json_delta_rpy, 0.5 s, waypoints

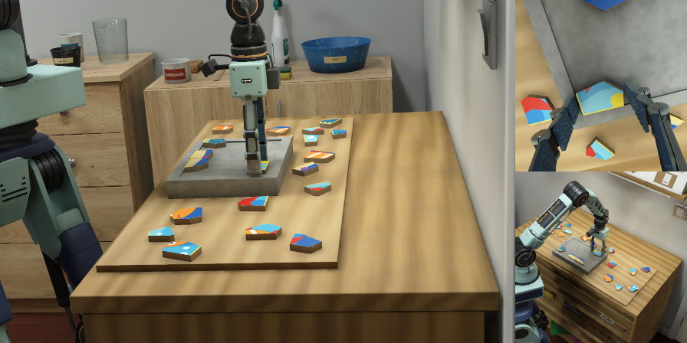R 513 199 70, 0 0 -100, -50 87 0, 67. Base. Camera 1460 -954 491, -61 74 -29, 78 62 -7

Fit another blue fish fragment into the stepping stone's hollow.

{"arm": {"position": {"x": 1.5, "y": 6.5, "z": 26.9}, "rotation": {"roll": -0.2, "pitch": 0.0, "yaw": 0.9}, "grip": 0.28}, "base": {"forward": -0.3, "left": -0.1, "turn_left": 0.0}}
